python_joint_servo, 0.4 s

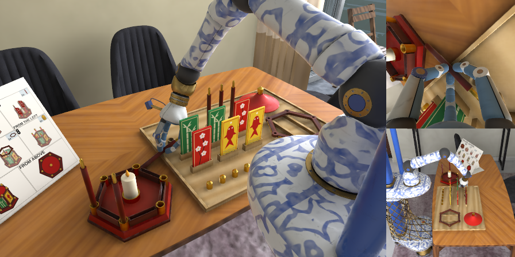R joints -1 64 9 85 30 43 59, 537 181 774, -16 47 -87, 17 -86 -49, 12, tips 0 -13 145, 13 6 146, -12 6 146. Torso joints 562. Base. Camera -162 483 1366, 71 -42 -57, -52 -86 -1
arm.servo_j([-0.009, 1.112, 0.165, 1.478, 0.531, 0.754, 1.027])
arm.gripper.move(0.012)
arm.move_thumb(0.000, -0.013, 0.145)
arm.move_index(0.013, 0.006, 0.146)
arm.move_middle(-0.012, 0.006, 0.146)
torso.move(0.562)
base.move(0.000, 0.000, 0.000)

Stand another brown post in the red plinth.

arm.servo_j([-0.005, 1.087, 0.159, 1.486, 0.527, 0.772, 1.034])
arm.gripper.move(0.000)
arm.move_thumb(0.000, -0.007, 0.143)
arm.move_index(0.002, 0.003, 0.141)
arm.move_middle(0.000, 0.002, 0.140)
